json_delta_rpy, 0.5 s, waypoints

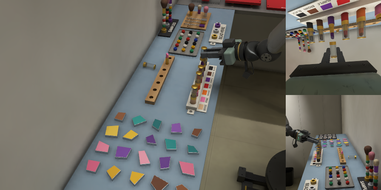R 584 71 125, 91 -24 -33, 26 97 0, 20. Base. Camera 500 1000 689, 26 -72 -64, -95 -32 -3

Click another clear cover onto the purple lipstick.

{"arm": {"position": {"x": -0.7, "y": 1.0, "z": -43.2}, "rotation": {"roll": 0.8, "pitch": 0.3, "yaw": -0.1}, "grip": 0.00}, "base": {"forward": -0.2, "left": 0.0, "turn_left": 0.0}}
